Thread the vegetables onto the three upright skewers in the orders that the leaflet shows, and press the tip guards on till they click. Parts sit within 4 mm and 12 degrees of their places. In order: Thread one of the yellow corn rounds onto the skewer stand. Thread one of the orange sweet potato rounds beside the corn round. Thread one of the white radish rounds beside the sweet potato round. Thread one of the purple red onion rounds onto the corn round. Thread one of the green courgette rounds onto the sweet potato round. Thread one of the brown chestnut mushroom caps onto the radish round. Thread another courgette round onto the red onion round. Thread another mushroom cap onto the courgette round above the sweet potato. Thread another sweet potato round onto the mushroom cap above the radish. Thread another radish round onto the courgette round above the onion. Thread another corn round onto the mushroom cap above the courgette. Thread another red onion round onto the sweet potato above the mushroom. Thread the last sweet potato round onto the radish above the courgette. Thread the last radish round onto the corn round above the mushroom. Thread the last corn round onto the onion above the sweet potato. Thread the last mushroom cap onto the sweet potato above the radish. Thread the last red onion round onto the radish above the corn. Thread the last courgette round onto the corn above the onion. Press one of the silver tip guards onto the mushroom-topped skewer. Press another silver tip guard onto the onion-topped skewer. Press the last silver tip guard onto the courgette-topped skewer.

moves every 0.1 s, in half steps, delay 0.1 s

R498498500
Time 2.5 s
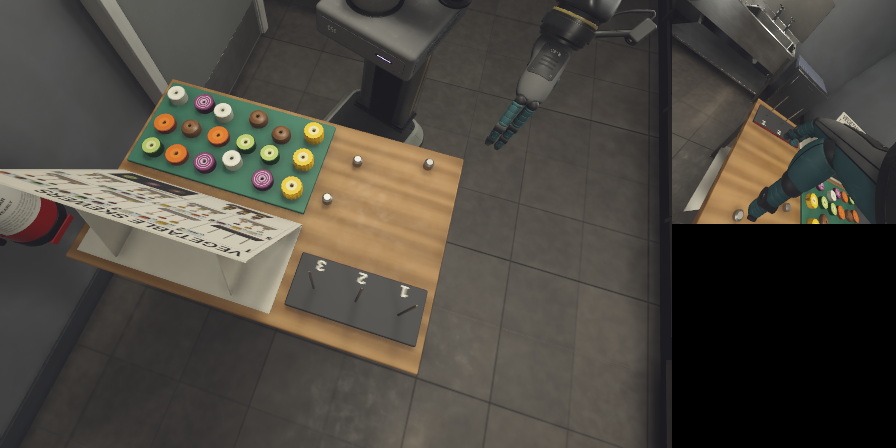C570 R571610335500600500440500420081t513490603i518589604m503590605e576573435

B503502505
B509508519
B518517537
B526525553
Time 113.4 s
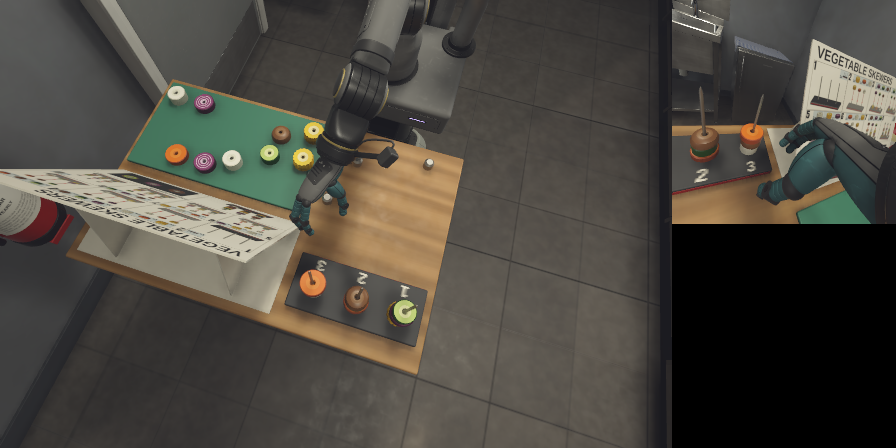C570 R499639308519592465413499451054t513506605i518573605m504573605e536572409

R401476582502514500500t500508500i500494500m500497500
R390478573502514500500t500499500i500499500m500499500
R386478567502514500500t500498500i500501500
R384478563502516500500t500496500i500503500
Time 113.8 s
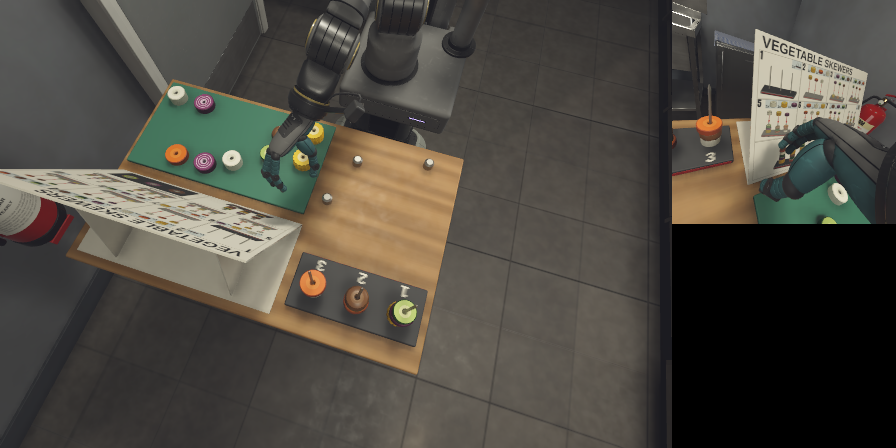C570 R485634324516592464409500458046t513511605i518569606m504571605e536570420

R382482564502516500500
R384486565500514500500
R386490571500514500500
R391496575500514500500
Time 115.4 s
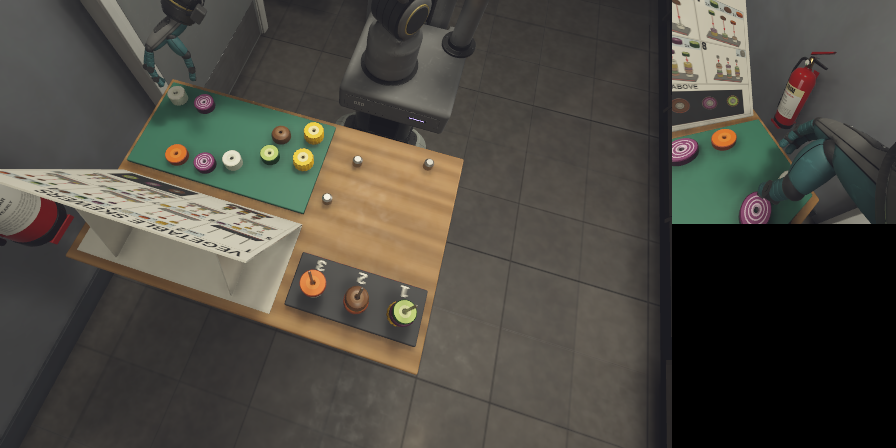C570 R419646387508592461402500480052t513507605i518572606m504571605e514576415

R456544544
R472532527
R485516513
hold
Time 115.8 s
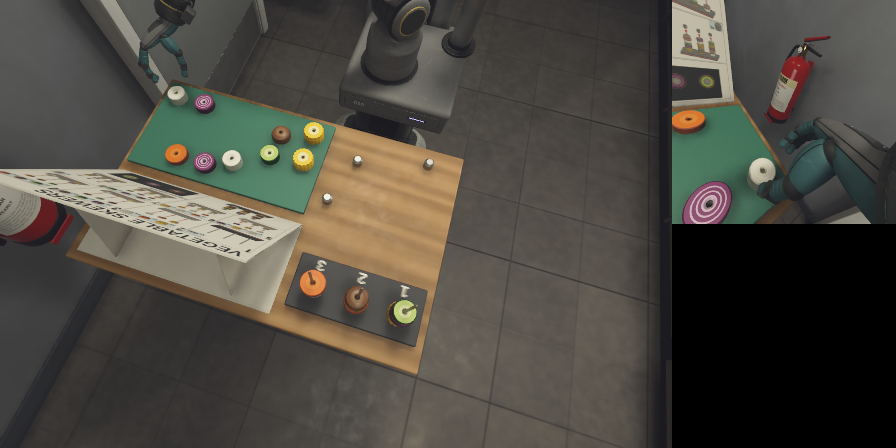C570 R411655397508592461402500480052t513507605i518572606m504571605e503581415

hold
hold
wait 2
R502498496
hold
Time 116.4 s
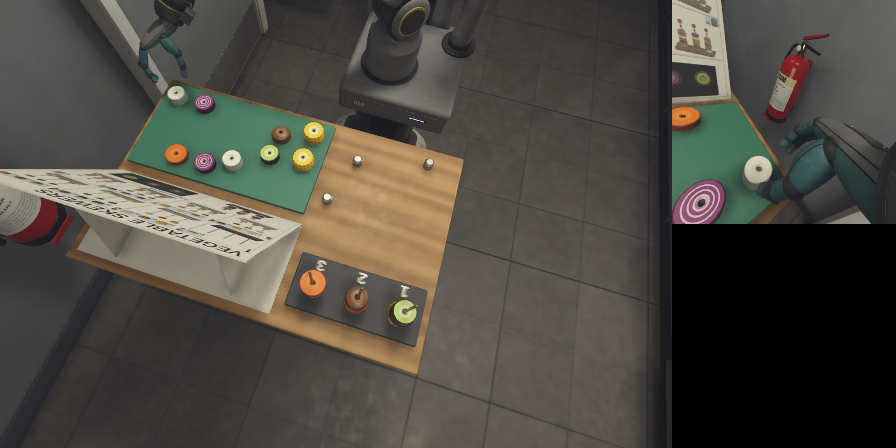C570 R410655398508592462402500480052t513507605i518572606m504571605e502582415

hold
R500500498
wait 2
R503512490
R504524482
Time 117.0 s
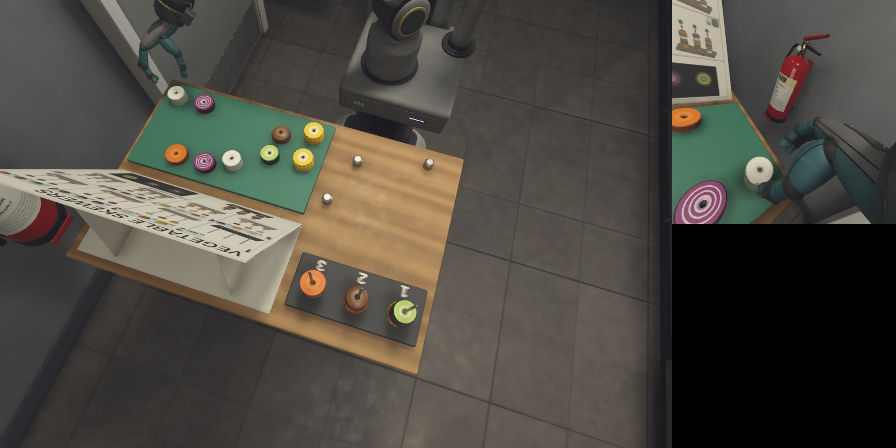C570 R410655397508592462402500480052t513507605i518572606m504571605e503582415

R506536477
R504540480t500503500i500498500m500497500
R503540488t500505500i500496500m500495500
R501534494t500505500i500496500m500495500
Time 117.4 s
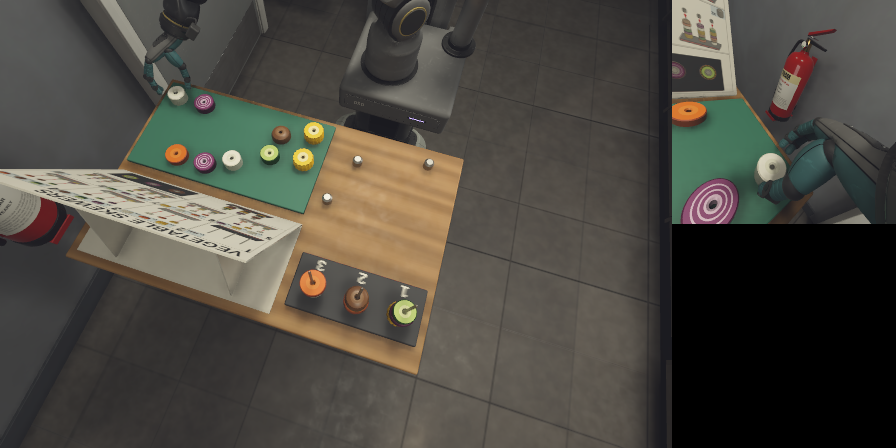C570 R411662394508592462402500480050t513508605i518571606m504570605e501583414

R500520500t500505500i500495500m500495500
Rt500504500i500495500m500495500
Rt500504500i500495500m500495500
Rt500504500i500494500m500495500
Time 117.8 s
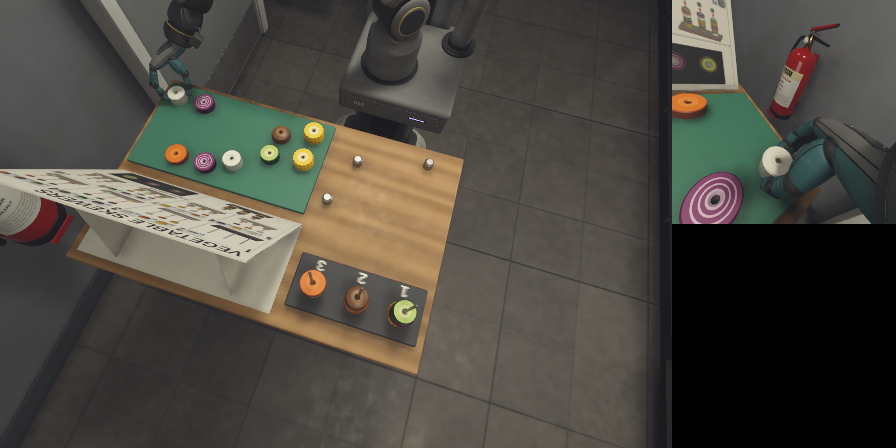C570 R411665394508592462402500480038t513514605i518565606m504564605e500584414

R500500498t499500500i500499500m500499500
Rt500505499i500497499m500499499
Rt501511498i499494499m500498499
Rt501515497i499492498m500496499
hold
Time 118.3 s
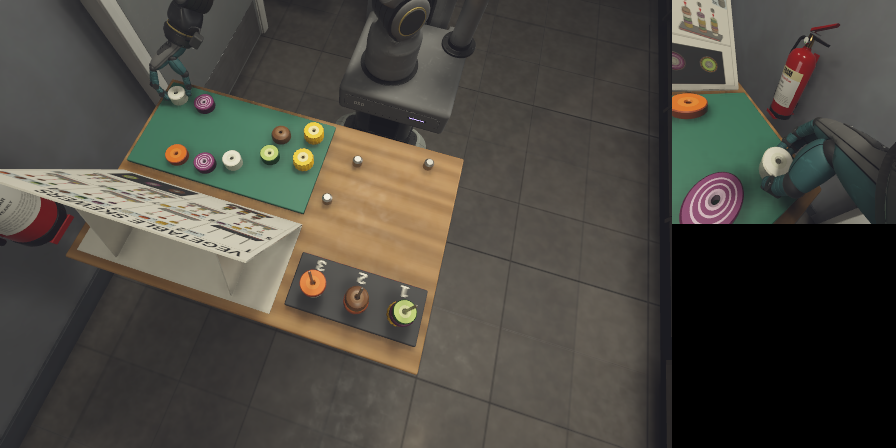C570 R411665394508592462402500480035t513515604i518563605m504562605e500584414

R500496500t501514498i500490498m500494499
R500476498
R503452494
R524428474500494500500
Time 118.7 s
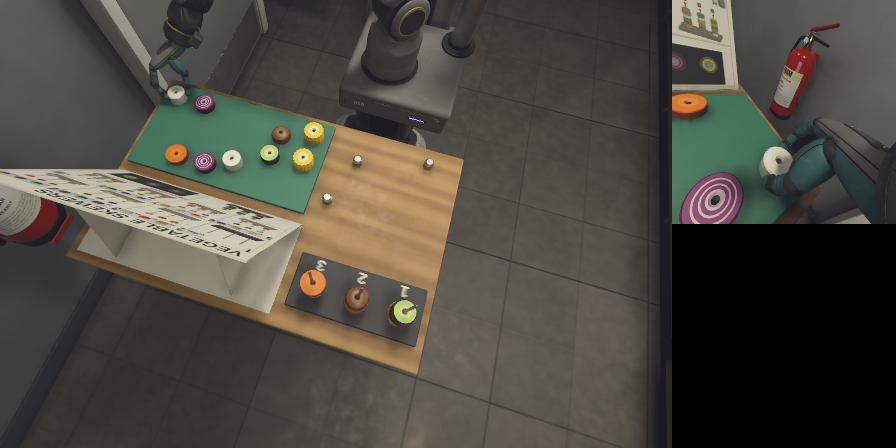C570 R411664394508592462402500480033t513516604i518562605m503561605e500584414

R546418451500490500500
R568424429500486500500
R581436418502486500500
R588452411502484500500
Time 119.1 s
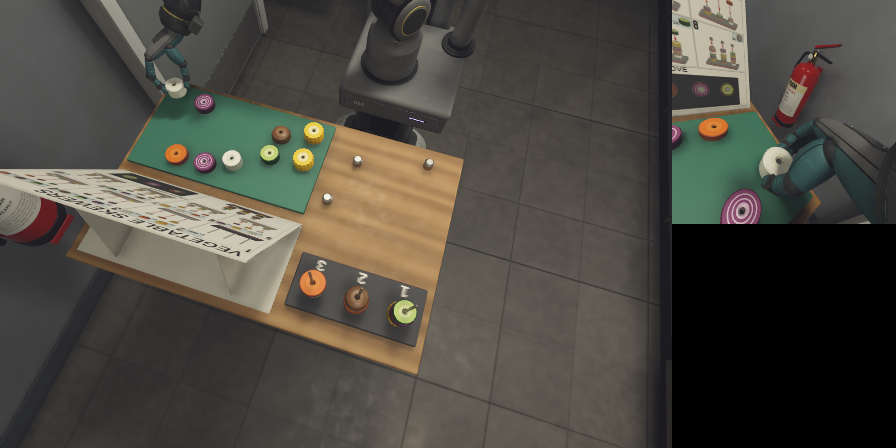C570 R417651386509592462403500475033t513516605i518562605m503561605e510578414

R590458407500484500500
R589464405500482498500
R591466405500482498500
R591468405500482498500
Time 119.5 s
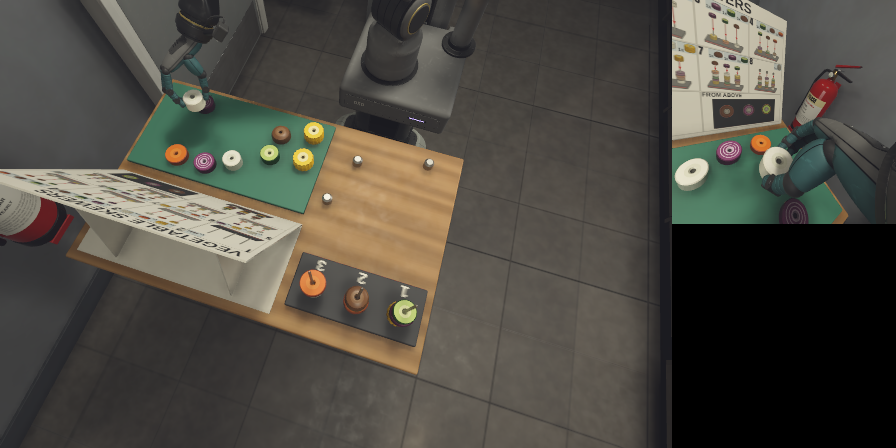C570 R434643370513592463406499466033t513516605i518562605m503561605e522572416

R591470407500484498500
R591470405500484500500
R591470405500484500500
R591468405500484500500
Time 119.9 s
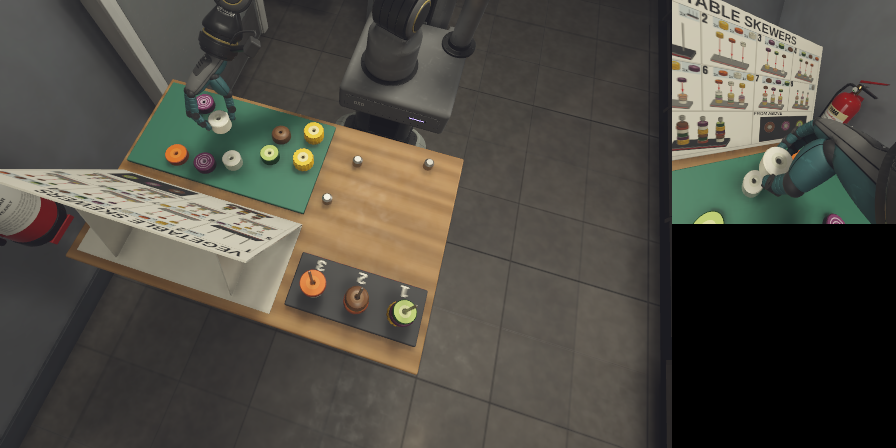C570 R450637353517592465410500456033t513516605i518562605m503561605e529570419

R591468405500484498500
R591470405500484498500
R591470405500484500500
R591472405500484500500
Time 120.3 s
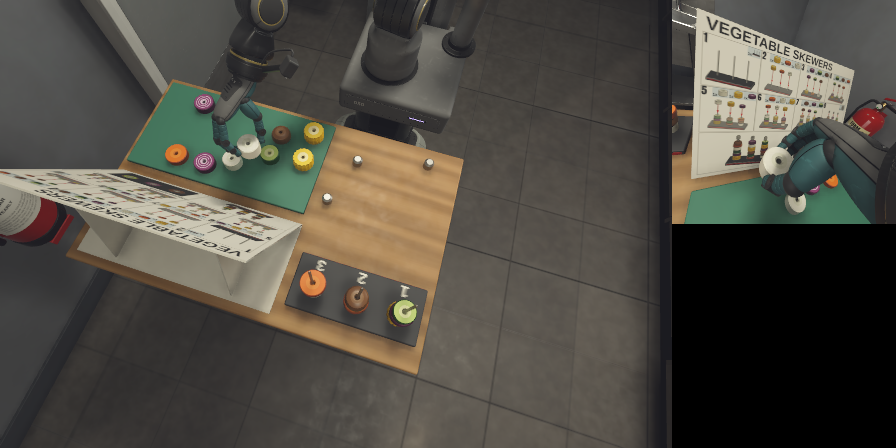C570 R467632336520592467415500448033t513516605i518562605m503561605e533570420

R591472405498484500500
R593476405498486498500
R593478405500490498500
R593480403
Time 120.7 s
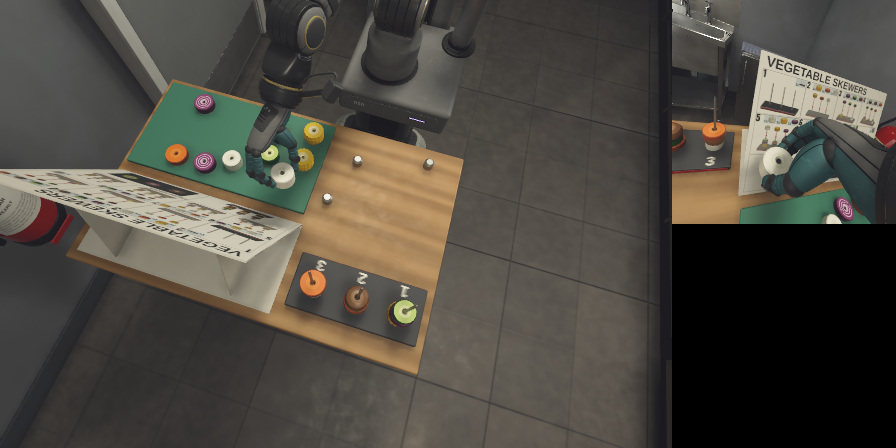C570 R483627319523592469420500440033t513516605i518562605m503561605e533570416

R593482403500498500500
R593486403
R595488404
R595492404
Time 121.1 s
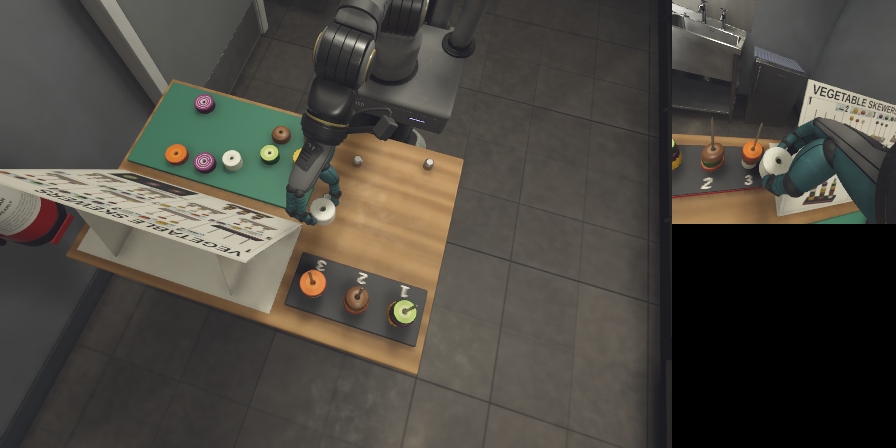C570 R500624301524592470422501438033t513516605i518562605m503561605e534573407

R595494404
R593496405
R591498405
R584500414
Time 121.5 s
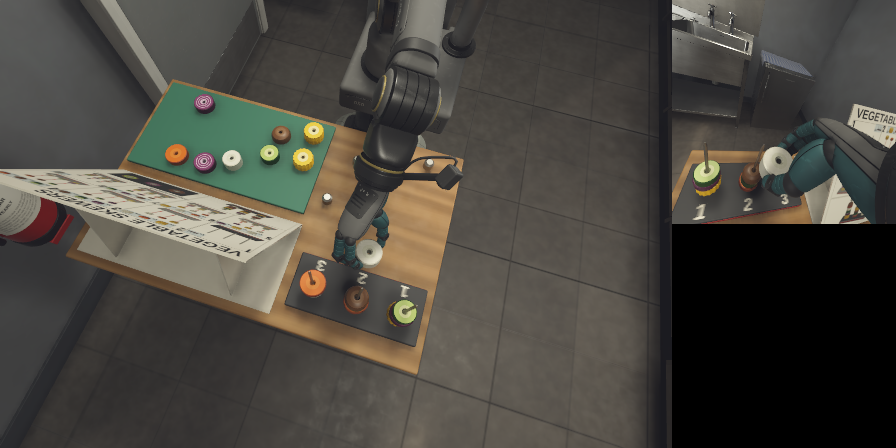C570 R518623284524592470422501438033t513516605i518562605m503561605e538578393

R571502425
R551502447
R533502465
R516500482
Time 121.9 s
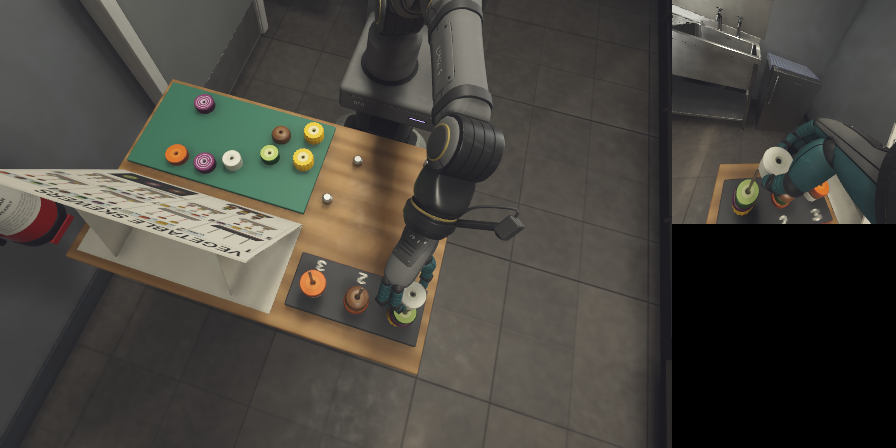C570 R531623269524592470421501438033t513516605i518562605m503561605e542589380

hold
hold
hold
hold
hold
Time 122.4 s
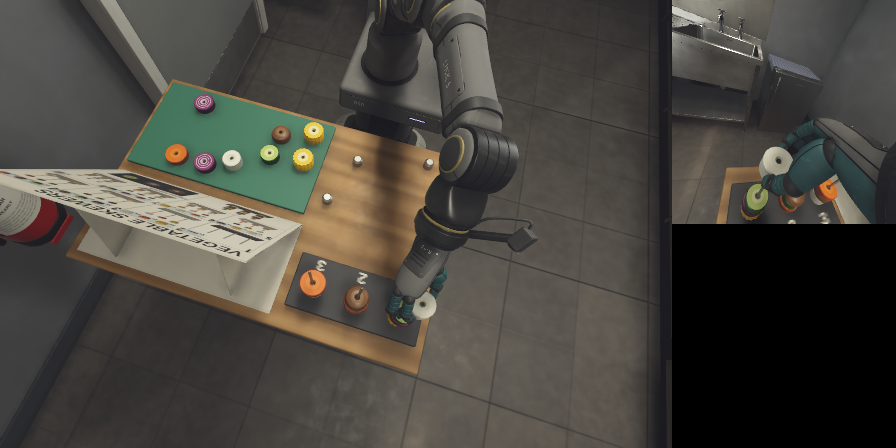C570 R533623267524592470422500438033t513516605i518562605m503561605e542592377

R498498502
R496498504
hold
hold
R498498500
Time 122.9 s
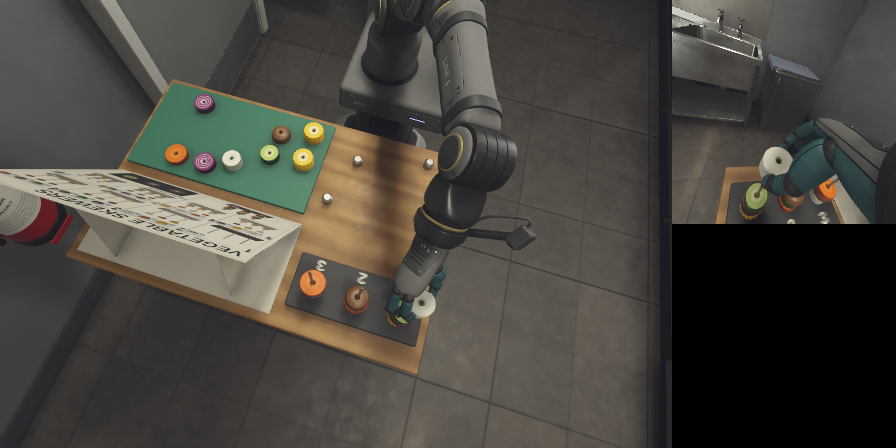C570 R533623268524592470422500438033t513516605i518562605m503561605e542591378

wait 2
R500508500
R502518500
R502524500
R500526502
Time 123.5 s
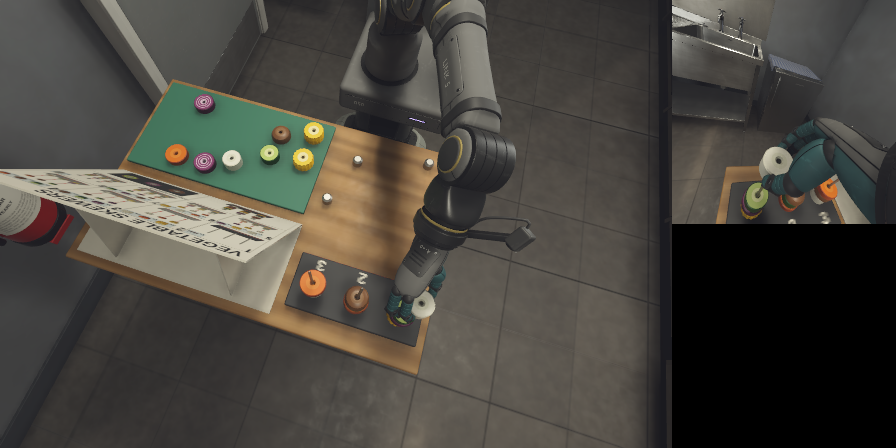C570 R534625267524592470422500438033t513516605i518562605m503561605e543591378

R498530502
R498540502
R498556500
R498572500
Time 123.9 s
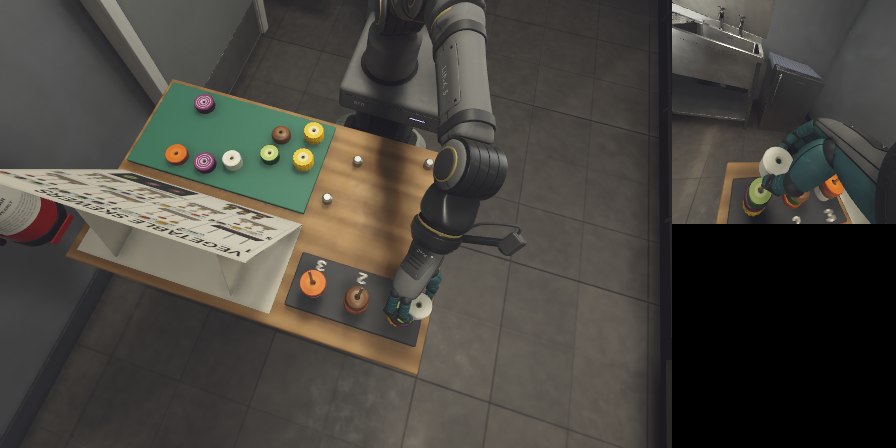C570 R534630268524592470422500438033t513516605i518562605m503561605e543591379

R498574500
R498568500t500514497i499492499
R498550500
R498536502t500511498i500494499m500496499
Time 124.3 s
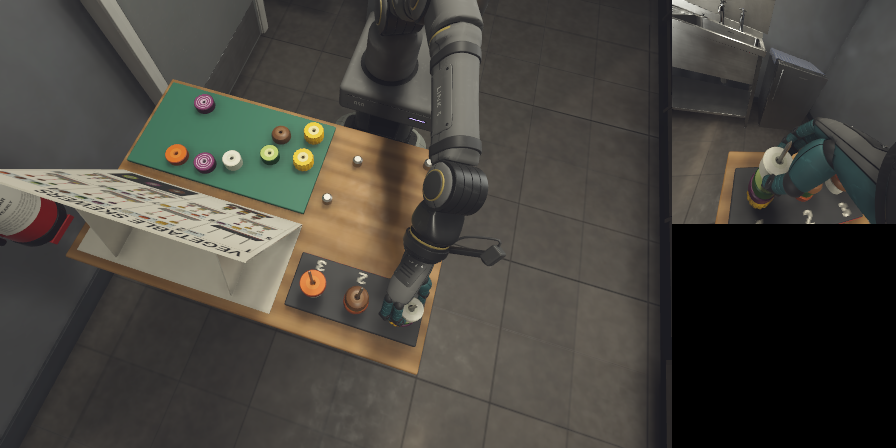C570 R534643267524592470422500438033t513516605i518562605m503561605e544591378

R498520502t500503500i500498500m500499500
R498510500t500499500i501500500m500501500
Rt500499500i500501500m500501500
Rt500499500i500502500m500502500
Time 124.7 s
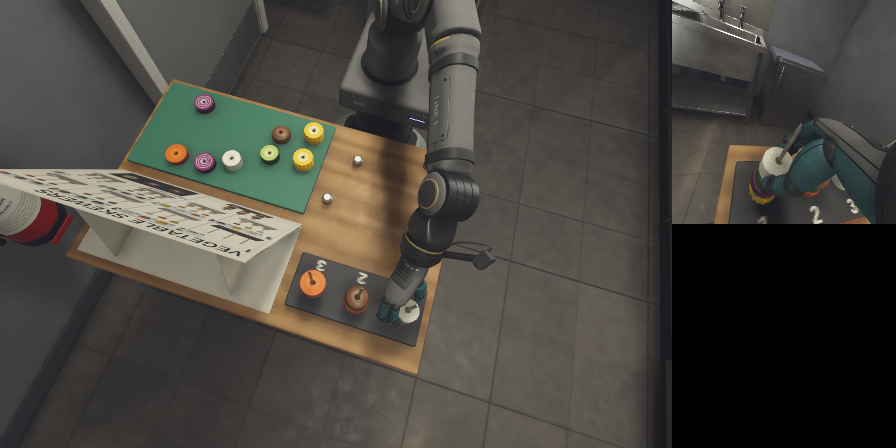C570 R534648267524592470422500438036t513514605i518563606m503562606e545592377

Rt500498500i500502500m500503500
Rt500495500i500505500m500506500
Rt500493500i500507500m500508500
Rt500495500
R500496502
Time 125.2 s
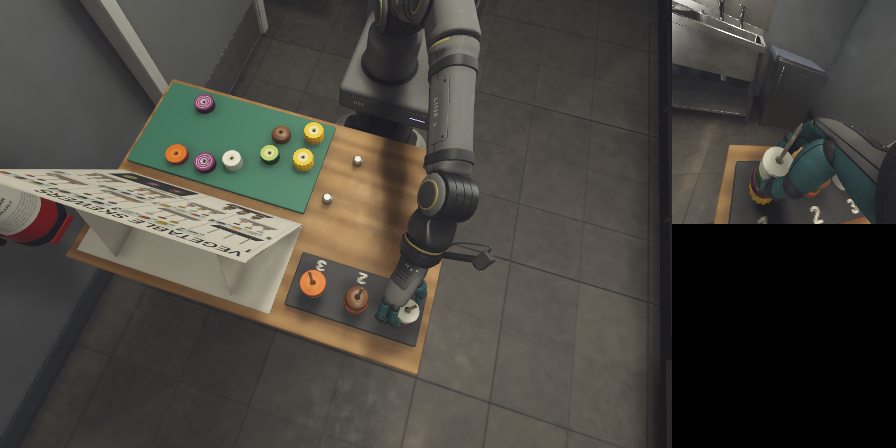C570 R534648267524592470422500438047t512509605i518568606m503568606e545592377

R498476504
R499456514
R505446548
R510452585t500497500i500503500m500503500
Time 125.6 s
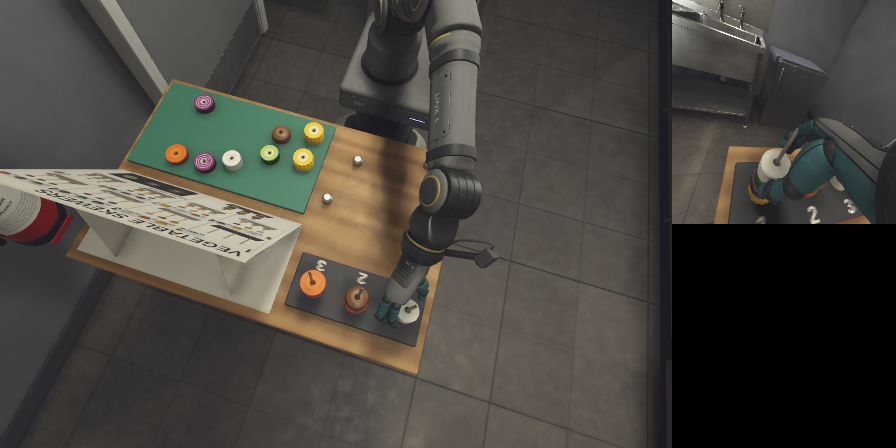C570 R534646268524592470422500438052t512507605i518571606m503572606e544591378

R499470615
R476486625500500500500
R452502625
R439510620
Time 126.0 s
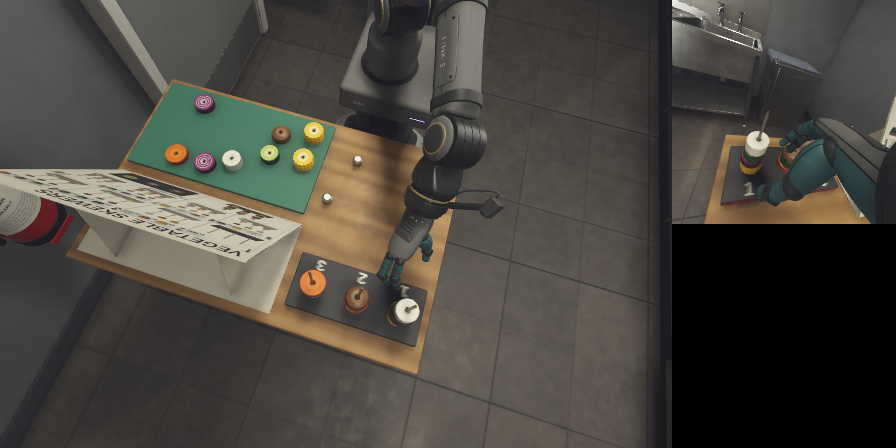C570 R535639283524592469422500438057t512505605i518574606m503574606e545578394

R433516613
R432518605502502500500
R438516590502514500500
R447514575502526500500
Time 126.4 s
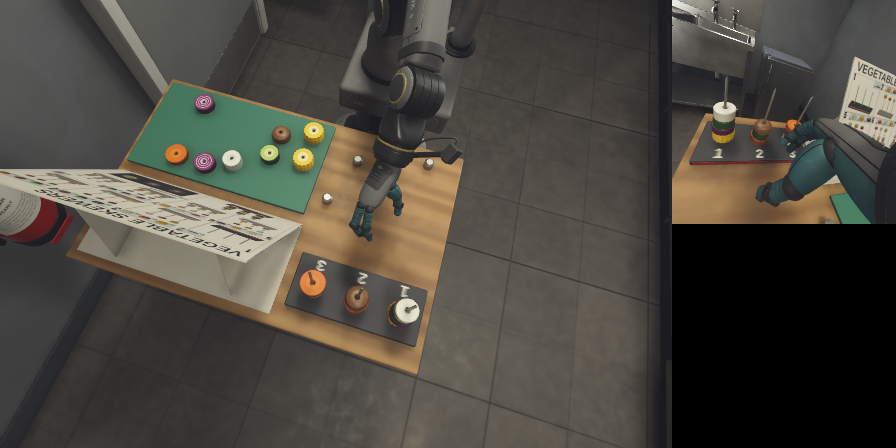C570 R524640304524592469422499438058t512504605i518574606m503575606e540571412

R454512563502538500500
R455512559502542500500
R457512558500546500500
R457514558500546500500
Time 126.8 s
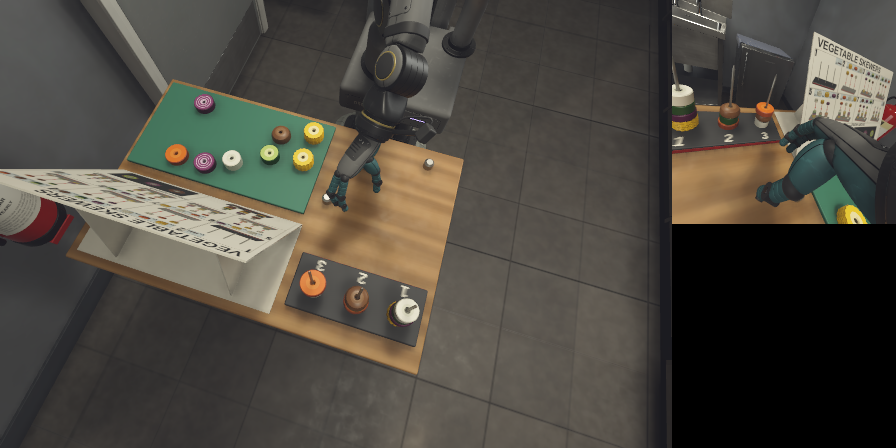C570 R514643319518592465411500454058t512504605i518574606m503575606e538569420

R457514558502546500500
R457514558502546500500
R457516558502546500500
R457516558500546502500
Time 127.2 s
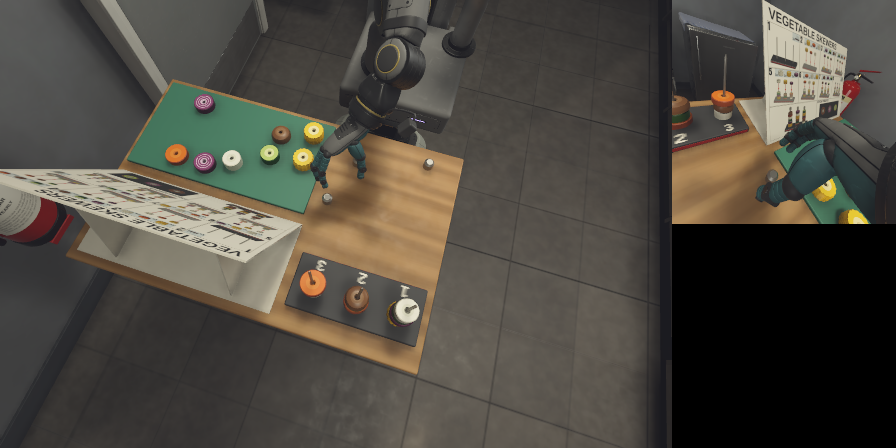C570 R506646330508592461402500481058t512504605i518574606m503575606e537569425

R457518556502546502500
R459518556502546500500
R459520554502546500500
R459522556500546500500
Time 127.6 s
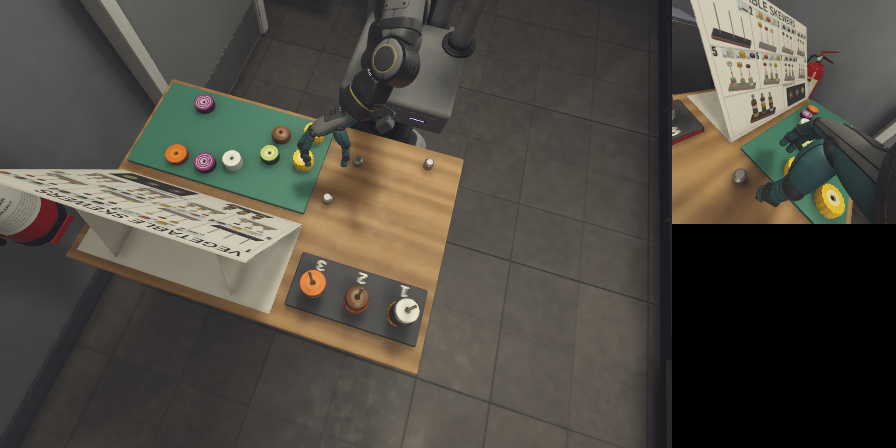C570 R498649340496592461401500510058t512504605i518574606m503575606e537569426

R459524554500542500500
R463524552500534500500
R468522541502520500500
R477518530
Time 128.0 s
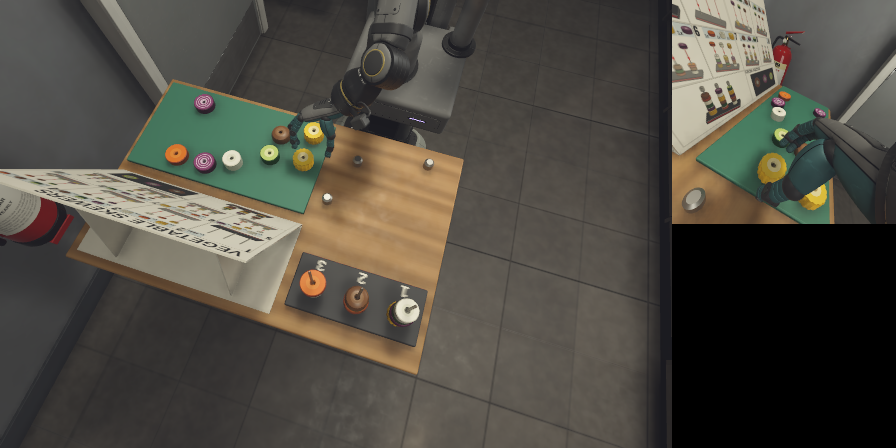C570 R491653350486592463407500536058t512504605i518574606m503575606e537569425

R487510515
R495504507
hold
hold
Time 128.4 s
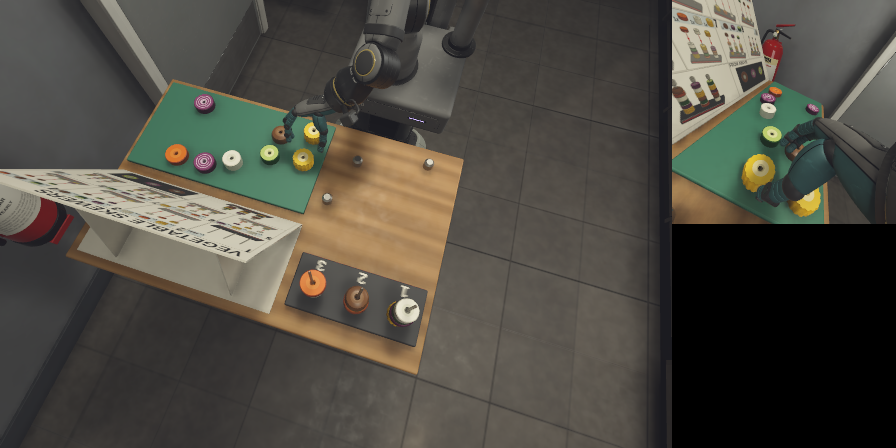C570 R488655354485592464408500539058t512504605i518574606m503575606e537569426

hold
hold
hold
R498500498
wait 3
R495512488
R492524481
R490538477
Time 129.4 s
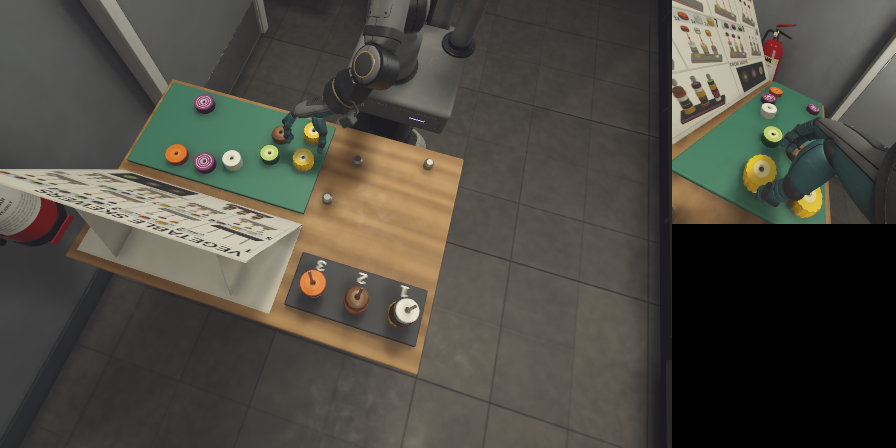C570 R488656353485592464408500539058t512504605i518574606m503575606e537569425

R492542483t500501500i500498500m500497500
R495540490t500503500i500496500m500495500
R498532496m500495500
R498520500t500504500i500496500m500495500
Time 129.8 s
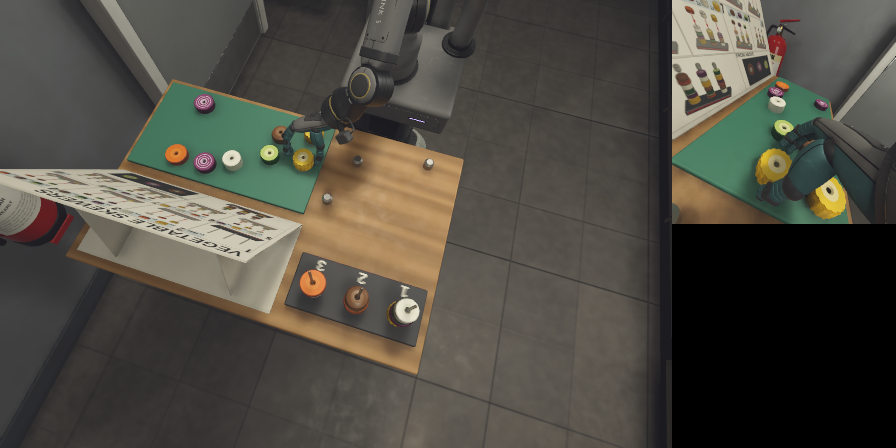C570 R486663350485592464408500539053t513506605i518571606m503571606e537570416

Ri500495500m500495500
Rt500504500m500495500
Ri500495500m500494500
Rt500504500i500495500m500494500
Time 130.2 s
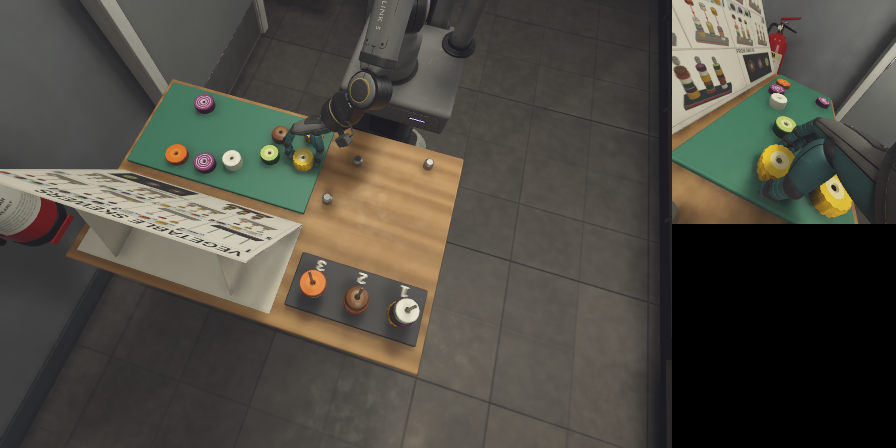C570 R486665351485592464408500539044t513509605i518566606m503565606e537570414

Rt500499500i500494500m500499500
Rt500503499i499498499m500499499
Rt501510499i499496499m500498499
Rt501516498i499494498m500495498
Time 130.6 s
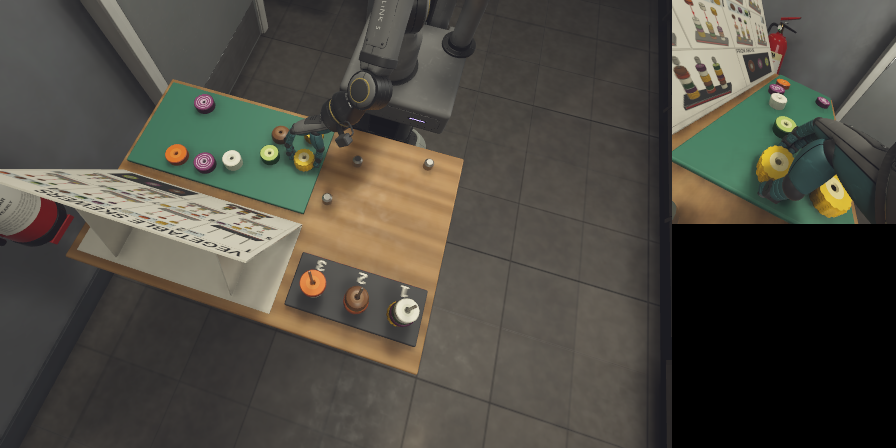C570 R486665351485592464408500539042t513509604i518563605m503563605e537570414

R500496498i500493499
R500478498t500515499i500491499m500493499
R499454494t500514498
R506426475500488500500
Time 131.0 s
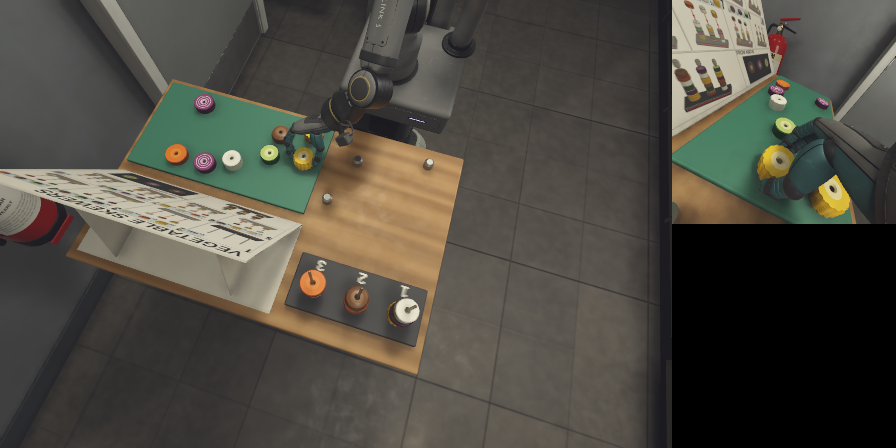C570 R486664350485592464408500539039t513511604i518563605m503563605e537570415

R514410452500476500500
R523408427500464500500
R528416413500460500500
R533426402500456500500
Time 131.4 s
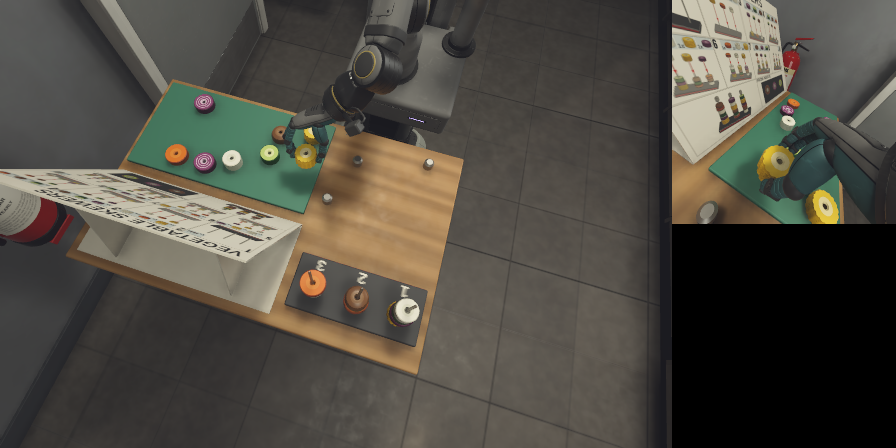C570 R489650343489592463404500528039t512511604i518563605m503562606e537569422

R534432396498456500500
R536436392498456500500
R536440390498456500500
R537444388500456500500
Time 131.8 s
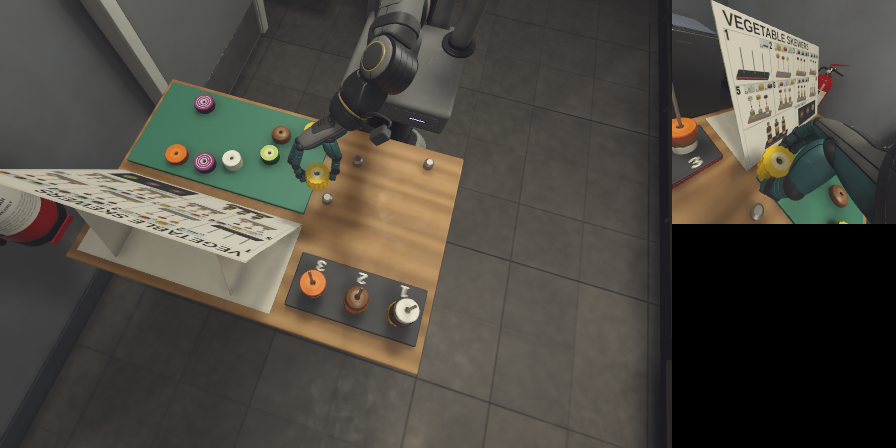C570 R496636323501592461400500498039t512511604i518563605m503562606e538570418

R537448386500456500500
R537454384498456500500
R537460382498456500500
R537468380498456500500
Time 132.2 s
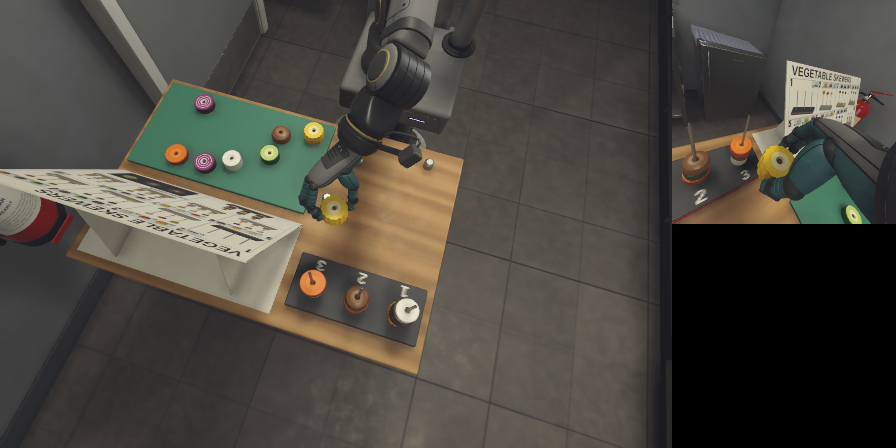C570 R503627302511592463404500471039t512511604i518563605m503562606e539572407

R537476382498456500500
R534488392498462498500
R529496407498472498500
R522500432
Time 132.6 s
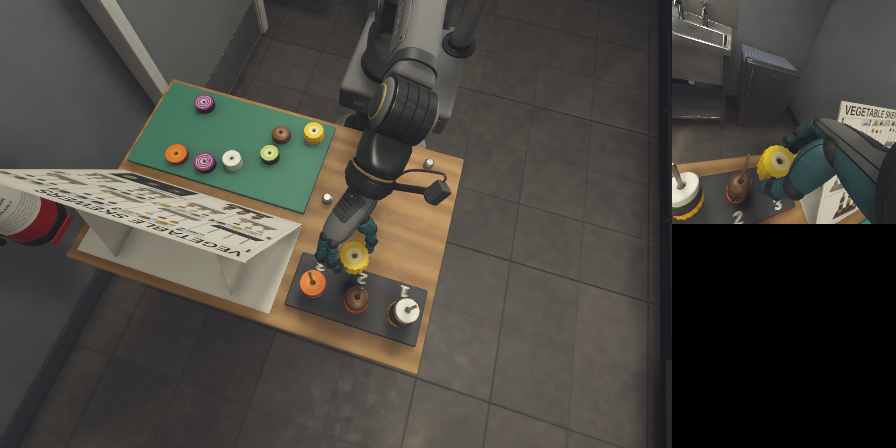C570 R510623282520592467415500447039t512511604i518563605m503562606e537579392

R514502454498494500500
hold
R501502492
hold
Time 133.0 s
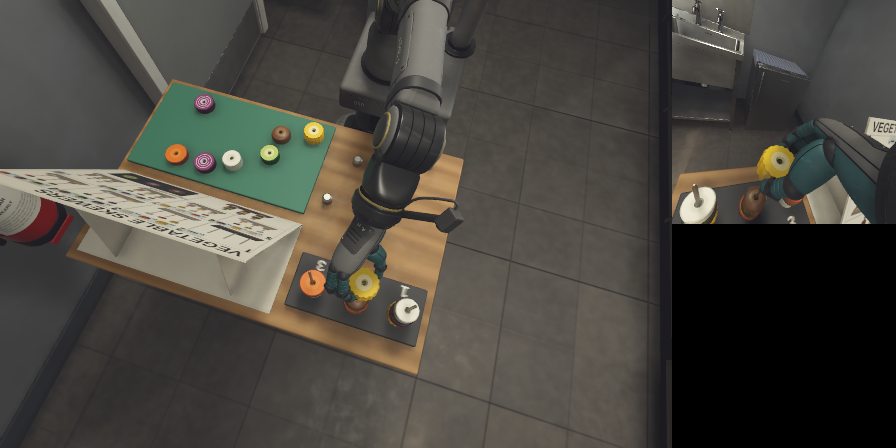C570 R513623274522592468417500444039t512511604i518563605m503562606e535586383

R498500500
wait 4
R498498502
hold
hold
hold
R502508500
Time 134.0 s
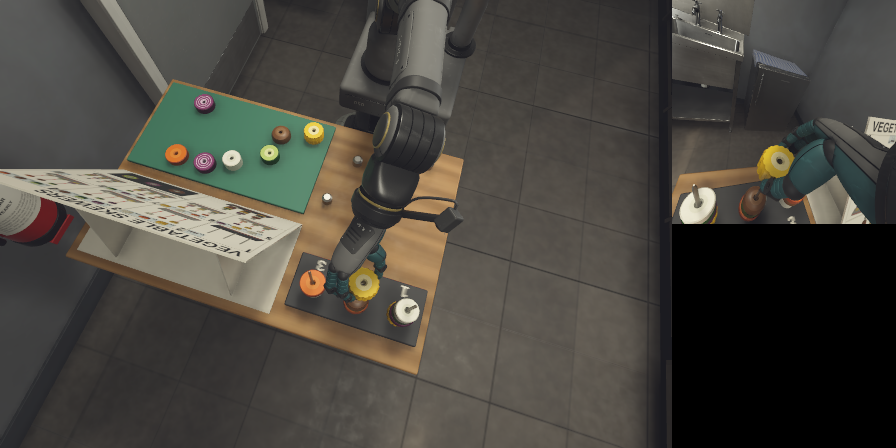C570 R513623274522592468417500444039t512511604i518563605m503562606e535586383

R502518498
R502526498
R500528500
R498534500
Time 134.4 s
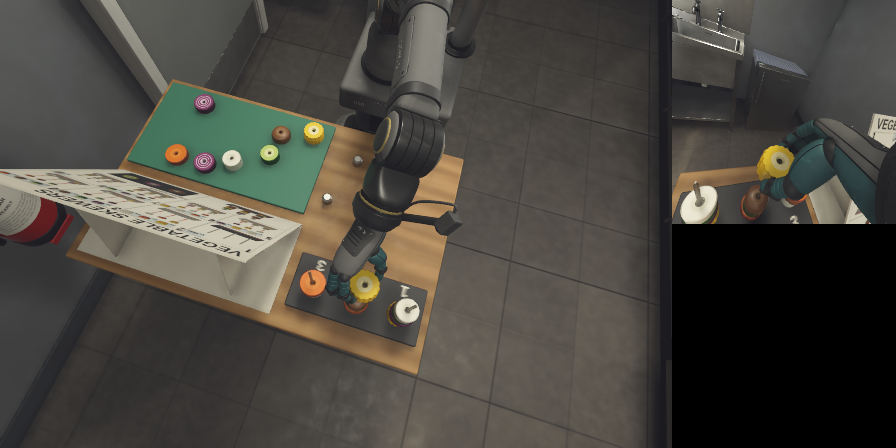C570 R513626273522592468417500444039t512511604i518563605m503562606e536586383

R498542500
R498562500
R500578500
R500580502
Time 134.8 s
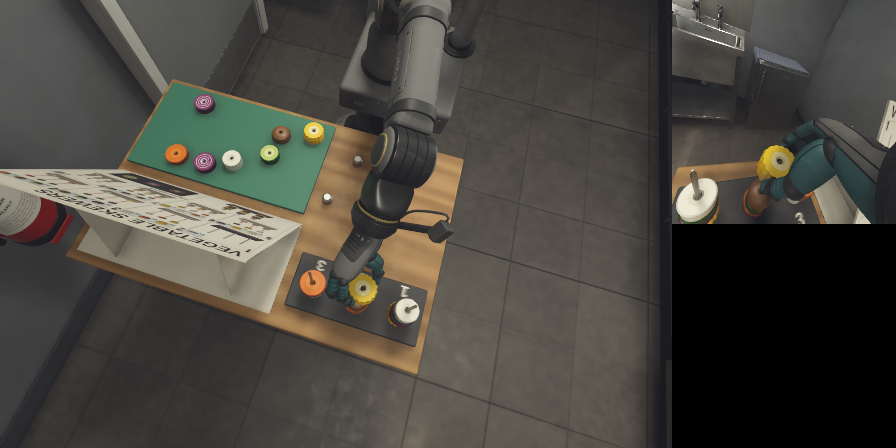C570 R513632273522592468417500444039t512511604i518563605m503562606e536586383

R500572500
R498554502
R498540500t500511499i500493499m501495499
R498522500t500504500i500498500m500498500
